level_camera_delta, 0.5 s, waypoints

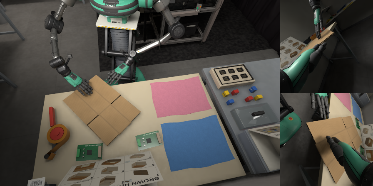R -420 886 571, -28 96 -8, 93 25 -28, 29, tips 56 104 74, 27 143 97, 5 153 103, -18 145 97, -39 120 88. L -167 958 692, -23 94 -26, 66 35 66, 28, tips 56 -104 74, 27 -143 96, 5 -151 105, -18 -145 97, -39 -119 89. Base. Camera 1711, 0 86 51, 100 0 0

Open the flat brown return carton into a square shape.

R497506502502500505485t500500500i501499500m502489510l500502497 L514492497500498501499t500501500i500500500m500498497r500500500l499497496 B500500500
